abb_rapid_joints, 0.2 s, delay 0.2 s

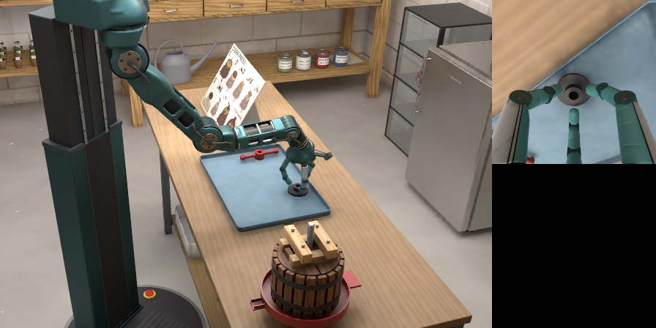R joints -48 32 62 19 -59 150, 420 419 41, 0 0 -100, -29 -96 0, 45, tips 0 -31 152, 27 15 152, -27 15 152. Torso joints 702. Base. Camera 1106 -1163 1143, -42 75 -52, 86 50 2
MoveAbsJ [-47.6,32.1,62.3,19.1,-58.6,149.9], vmax, fine, tool0;
g_MoveTo 45.3;
Set_thumb [0.0,-31.0,152.5];
Set_index [26.7,15.4,152.5];
Set_middle [-26.8,15.5,152.5];
Set_torso [702.1];
Set_base [0.0,0.0,0.0];

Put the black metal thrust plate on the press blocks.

MoveAbsJ [-47.6,32.3,59.0,19.8,-55.6,148.5], vmax, fine, tool0;
g_MoveTo 45.7;
Set_thumb [0.0,-31.1,152.4];
Set_index [26.9,15.8,152.6];
Set_middle [-26.9,15.8,152.5];
